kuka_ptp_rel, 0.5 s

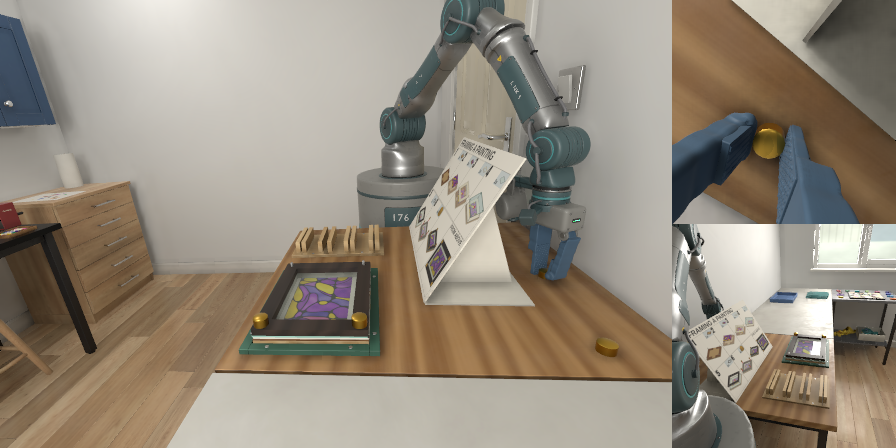R joints -24 49 95 0 36 -86, 569 240 12, 1 0 -100, -94 -34 -1, 24. Torso joints 154. Base. Camera 1215 -95 352, -94 -13 -32, -11 99 -8

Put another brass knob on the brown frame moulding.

PTP_REL {A1 -0.13, A2 -3.03, A3 0.02, A4 -0.05, A5 2.75, A6 0.16}
GRIP(0.3)
